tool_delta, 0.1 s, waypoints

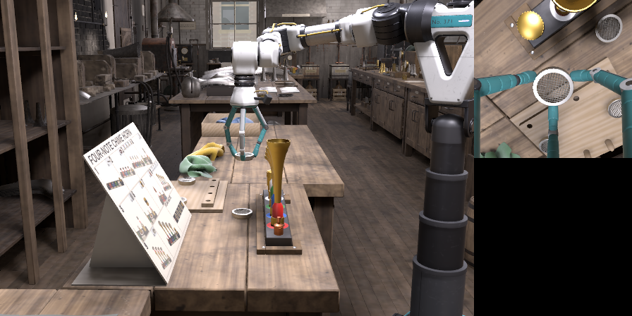R 20 327 1521, -1 100 0, -92 -1 -39, 52, tips 0 -32 199, 28 17 199, -27 16 199. Base. Camera 471, 0 22 98, 100 1 0

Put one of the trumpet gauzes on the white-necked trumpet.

R554481440500501448485t500513497i482489495m517490495 B499500500
